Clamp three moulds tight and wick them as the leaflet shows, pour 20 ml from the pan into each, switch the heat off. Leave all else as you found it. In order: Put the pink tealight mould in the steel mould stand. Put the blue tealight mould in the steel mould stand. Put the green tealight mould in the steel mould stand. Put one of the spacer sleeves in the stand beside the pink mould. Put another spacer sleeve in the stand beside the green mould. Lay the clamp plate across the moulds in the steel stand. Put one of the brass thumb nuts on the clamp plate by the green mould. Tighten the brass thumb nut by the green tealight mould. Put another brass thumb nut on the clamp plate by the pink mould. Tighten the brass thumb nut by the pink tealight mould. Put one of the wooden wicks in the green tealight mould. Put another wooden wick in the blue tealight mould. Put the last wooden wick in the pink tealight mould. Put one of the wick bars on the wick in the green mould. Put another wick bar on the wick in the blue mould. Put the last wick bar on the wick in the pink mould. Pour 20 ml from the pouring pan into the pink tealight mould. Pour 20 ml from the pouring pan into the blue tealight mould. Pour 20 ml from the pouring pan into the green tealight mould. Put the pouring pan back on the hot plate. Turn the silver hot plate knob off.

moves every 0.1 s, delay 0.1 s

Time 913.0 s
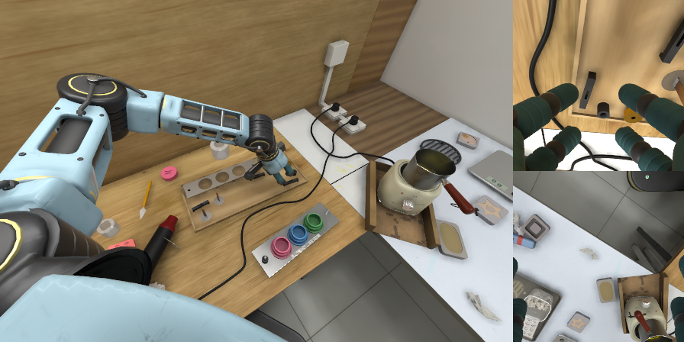C551 R617539240500600500410500544112t519434631i519566631m481566631r481434631e589507173 L520634362527593525432500573028t519522631i519478631m481479631r481521631e436555334 E526551

L502508515502483499500
L501504508501490499500
hold
hold
hold
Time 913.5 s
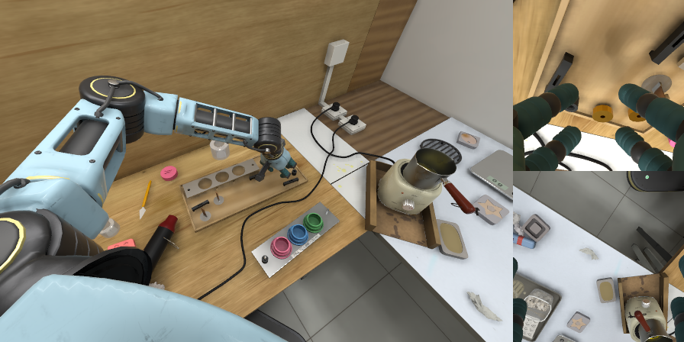C551 R617538240500600500410500544112t519434631i519566631m481566631r481434631e589507173 L521636368523592532419500558028t519522631i519478631m481479631r481521631e440556334 E526551

B501499500
B508494500
B520486500
B530479500
B534477500
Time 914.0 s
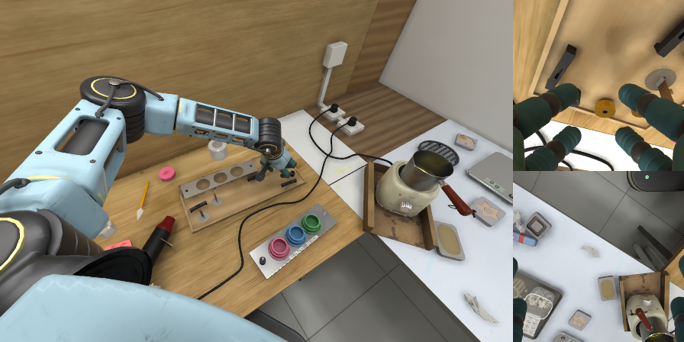C551 R618538240501600500410500544112t519434631i519566631m481566631r481434631e593507175 L522635368523592532419500558028t519522631i519478631m481479631r481521631e444556337 E526551

L503501501500500501500 B530479500
L499499499 B519487500
hold
hold
hold
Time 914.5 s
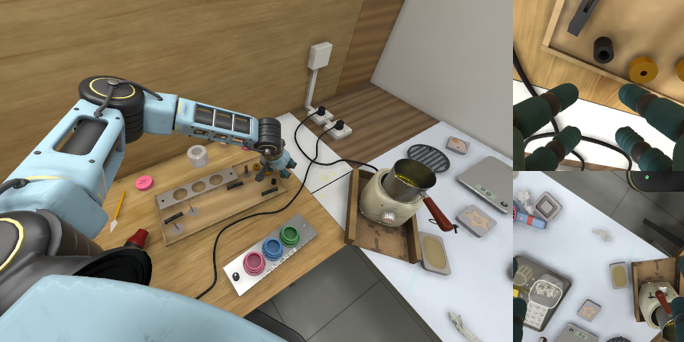C551 R616539239499600500410499544112t519434631i519566631m481566631r481434631e586507171 L520636367522592532419499558028t519522631i519478631m481479631r481521631e436555333 E526551

hold
hold
hold
hold
hold
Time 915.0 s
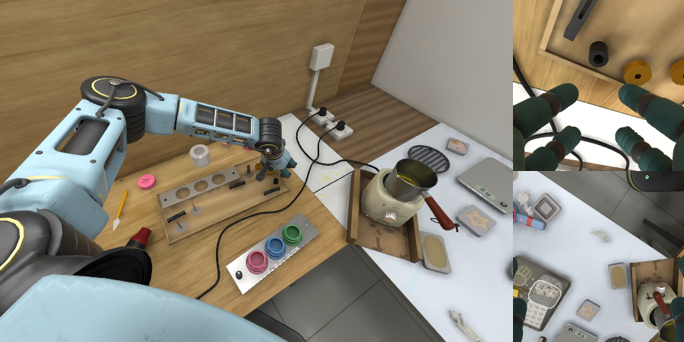C551 R617539240499600500410500544112t519434631i519566631m481566631r481434631e588507172 L521636368522592532419500558028t519522631i519478631m481479631r481521631e439556334 E526551

hold
hold
hold
hold
L499500500498501502500
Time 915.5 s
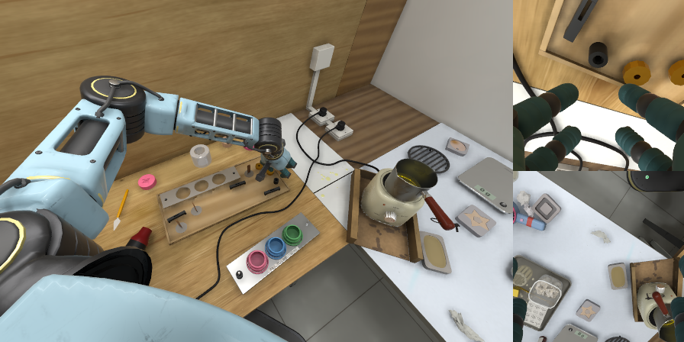C551 R617538240500600500410500544112t519434631i519566631m481566631r481434631e589507173 L521636368522592532419500558028t519522631i519478631m481479631r481521631e440556334 E526551

L500501500496503503500
L501504501492505506500
L502507502490506508500
L502514502490506507500
L501520501493505505500
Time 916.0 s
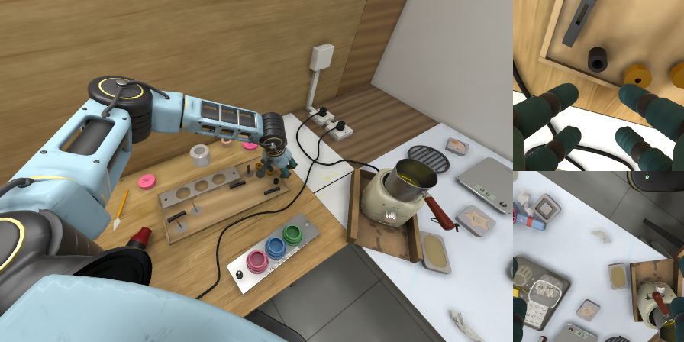C551 R617538240500600500410500544112t519434631i519566631m481566631r481434631e589507173 L522637368518595524421499562028t519522631i519478631m481479631r481521631e444556335 E526551

L500524500496503503500
L499523500
L499518499
L499512499
hold
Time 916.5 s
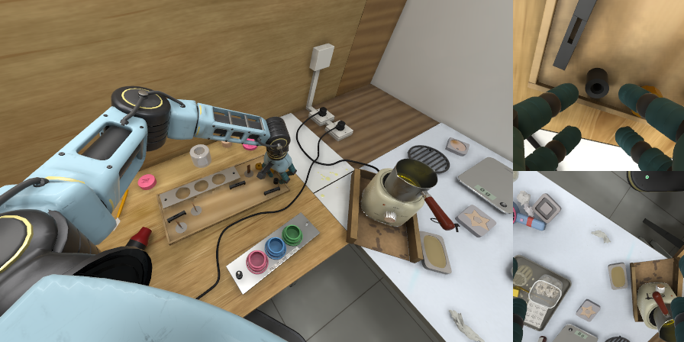C551 R617538240500600500410500544112t519434631i519566631m481566631r481434631e589507173 L522647368514598516424500565028t519522631i519478631m481479631r481521631e449561334 E526551

hold
hold
hold
L499500500t500495500i500505500m500505500r500496500
hold
L499501499t500495500i500505500m500505500r500496500
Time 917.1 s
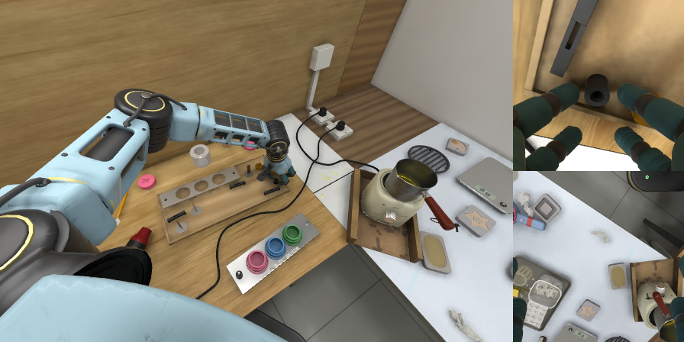C551 R617538240500600500410500544112t519434631i519566631m481566631r481434631e589507173 L522648368514598517424499565023t519520631i519480631m481481631r481520631e449562334 E526551

Lt500496500i500505500m500504500r500496500
L499500499t500498499i500503499m500502499r500498499
Lt500495498i500508497m500507497r500493498
Lt500498499i500503499m500502499r500499499
Lt500496499i500507498m500506499r500495499
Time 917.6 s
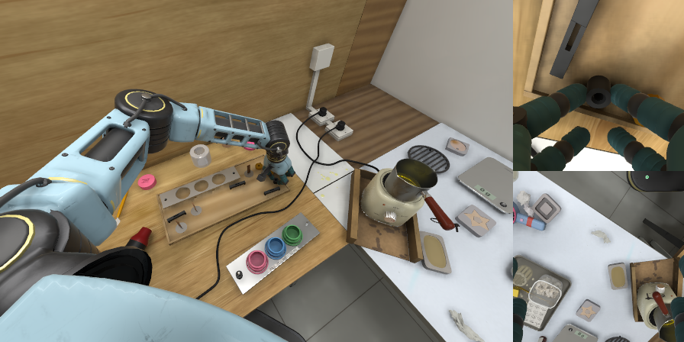C551 R617538240500600500410500544112t519434631i519566631m481566631r481434631e589507173 L522649368514598517424499565013t519515630i519485630m481487630r481514630e449562334 E526551

Lt500493498i500511496m500508497r500492497
Lt500492498i500513496m500510497r500490497
Lt500492497
Li500512495
Lt500493498i500511496m500502499r500498499
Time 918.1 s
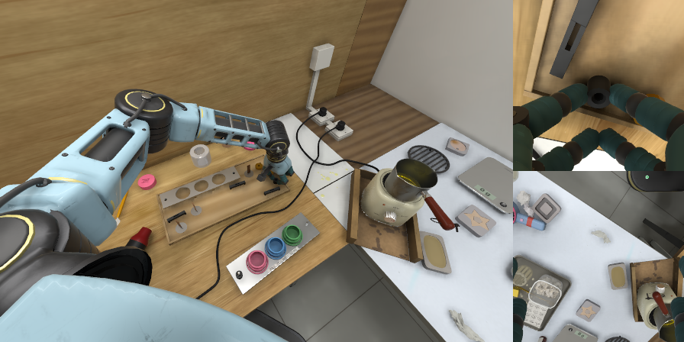C551 R617538240500600500410500544112t519434631i519566631m481566631r481434631e589507173 L522649368514598517424499565012t519514630i519486631m481494628r481507628e449562334 E526551

Lt500495499i500509497m500500499r500499500
Li500508497m500499500r500501500
Lt500496499i500506498m500498501r500502501
Lt500497499i500504498m500497501r500504501
L499497500t500498499i500503499m500496502r500504502
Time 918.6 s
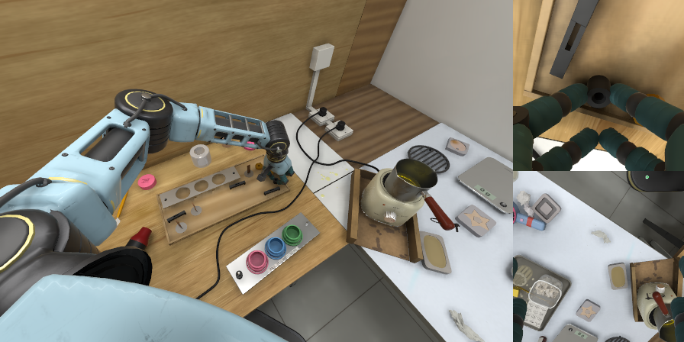C551 R617538240500600500410500544112t519434631i519566631m481566631r481434631e589507173 L522649368514598517424499565012t519514631i519486631m481493628r481509629e449562334 E526551

L499494500i500503499r500504501
L500486499i500504499r500502501
L500477497500501500500t500497499i500506498m500501500r500499500
L503467491500505500500t500495499i500508498m500503499r500497499
L507461484500511500500t500495498i500508497
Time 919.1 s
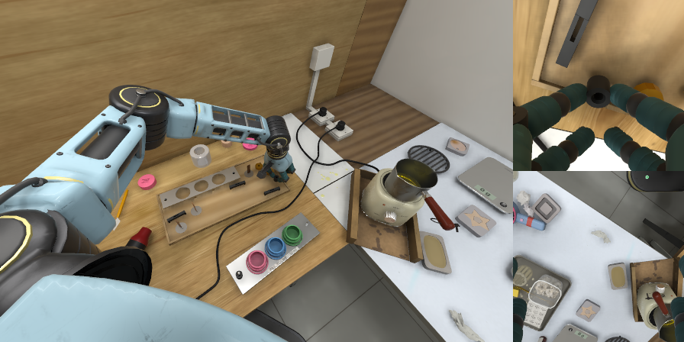C551 R617538240500600500410500544112t519434631i519566631m481566631r481434631e589507173 L522643368514598517425499566013t519514631i519485631m481490630r481512630e448560334 E526551

L513461473500519500500m500503499r500497499e494480501
L518465462499526500500t500496499i500506498m500500499r500499500e498480501
L522473454499531500500t500497499i500505498m500498500r500501500
L524481449499535500500m500498501r500502501
L525491447499537500500t500497499i500504499m500498501
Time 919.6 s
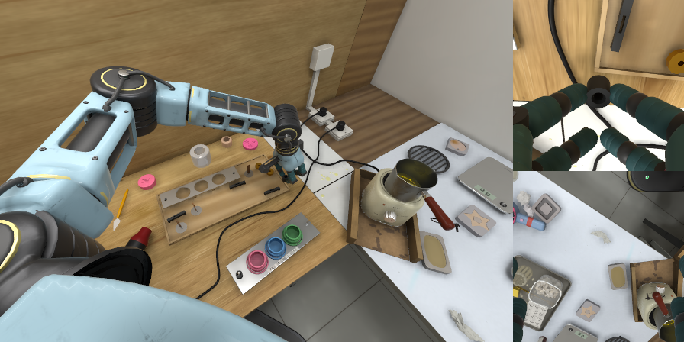C551 R617538240500600500410500544112t519434631i519566631m481566631r481434631e589507173 L529629354519598512450499587013t519514631i519485631m481491629r481510629e446552335 E526551

L525500446499537500500i500505498
L525510447499536500500i500506498m500501500
L524517449500535500500
L521522456500531500500i500505498m500501500
L517522464500525499500
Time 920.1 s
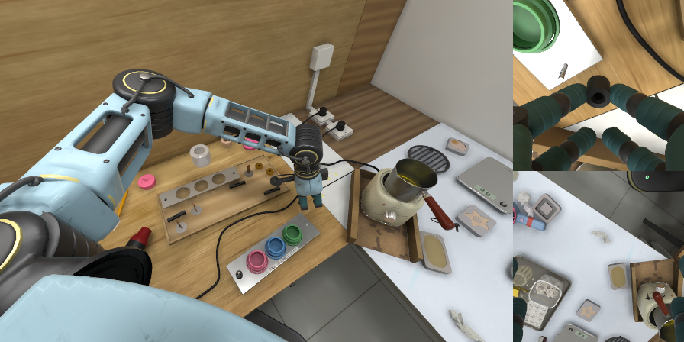C551 R617538240500600500410500544112t519434631i519566631m481566631r481434631e589507173 L540631332521598500501500600013t519514631i519485631m481491629r481511630e454553335 E526551

L511519475499517499500i500505499m500499500r500501500
L506513485499510499500i500504499m500498500
L502508493
L500503497500502500500r500501500
Li500506498m500501500r500499500
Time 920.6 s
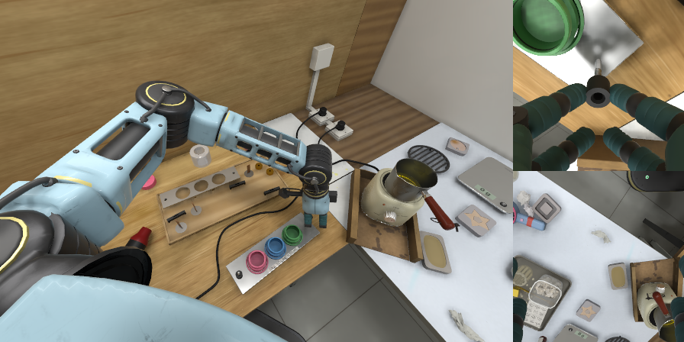C551 R617538240500600500410500544112t519434631i519566631m481566631r481434631e589507173 L544638323521598495522500598013t519514631i519485631m481490629r481512630e461558334 E526551

Lt500496499i500507498m500502500r500498499
Li500508497m500503499
Li500507498
L499501500t500497499i500506498m500499500r500501500
L499503500i500504499m500498501
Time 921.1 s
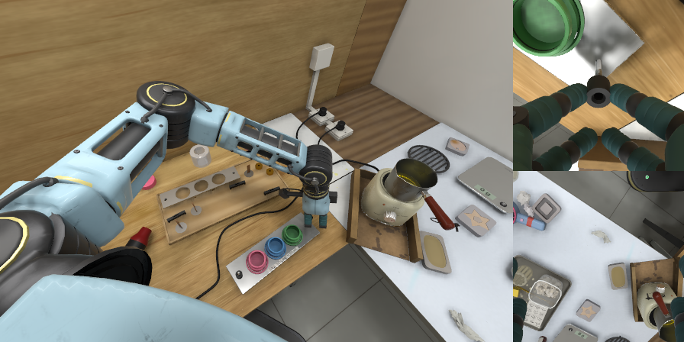C551 R617538240500600500410500544112t519434631i519566631m481566631r481434631e589507173 L544638323521598495522500598013t519514631i519485631m481492629r481510629e461558334 E526551

L499505500499500500500t500498499m500497501r500502501
L499507500
L499509500
L498511499t500497499i500506498m500501500r500499500
L498513499t500495499i500508497m500503499r500497499
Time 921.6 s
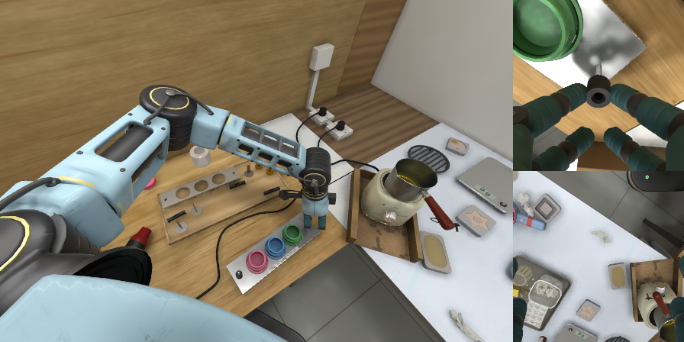C551 R617538240500600500410500544112t519434631i519566631m481566631r481434631e589507173 L544641323521598494522501598013t519515631i519485631m481489630r481512630e461560334 E526551

L499516499m500504499
L499516500m500502499
L499513500t500496499i500506498m500499500r500501500
L499509500t500497499i500505499m500498501r500502501
Lt500498499i500504499m500497501r500503501
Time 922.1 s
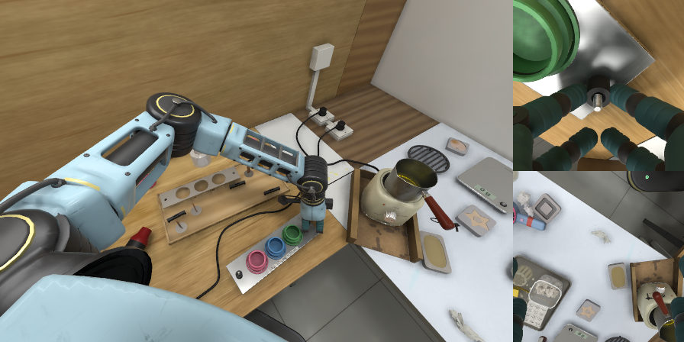C551 R617538240500600500410500544112t519434631i519566631m481566631r481434631e589507173 L544648323521598494522501598013t519514631i519485631m481491629r481510629e463563333 E526551

Li500503499m500497501r500503501
Lt500499500
Lm500498501r500502501
Lt500497499i500505498m500501500r500499500
Lt500497499i500504499
Lt500499500i500501500m500501500r500499500
Lt500501500i500499500m500499500r500501500
Lt500504500i500496500m500496500r500504500
Lt500506500i500495500m500494500r500506500
Lt500518500i500484500m500482501r500517501
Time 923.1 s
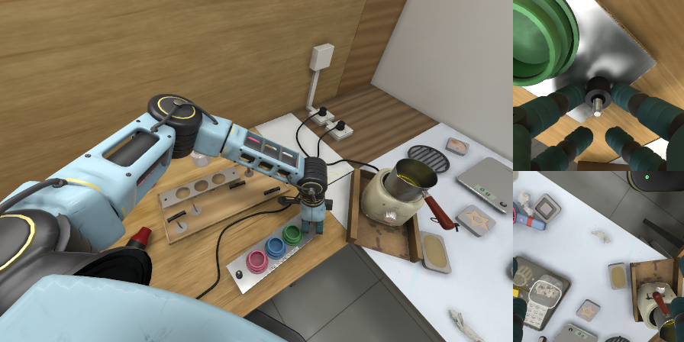C551 R617538240500600500410500544112t519434631i519566631m481566631r481434631e589507173 L544648323521598494522501598017t519516631i519483631m481487630r481514630e463564333 E526551

Lt500530499i500476500m500473501r500525501
Lt500531498i500480500
Lt500514499r500514500
Lt500499500
Lt500493501r500503500
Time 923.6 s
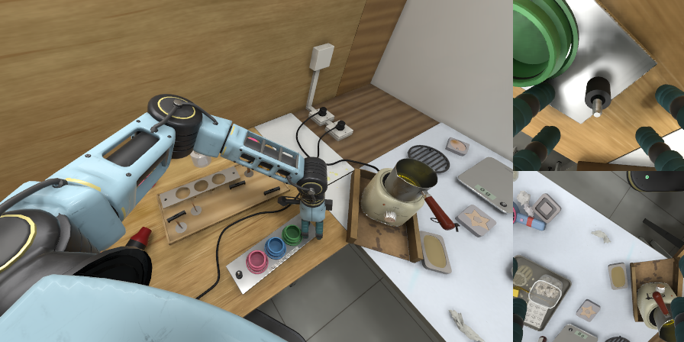C551 R617538240500600500410500544112t519434631i519566631m481566631r481434631e589507173 L544648323521598494522501598071t519548630i519460632m481461631r481539631e463564333 E526551

L499497499
L498494500m500499500
L497485500e499490502
L495476501500499500500
L487467504500497501500
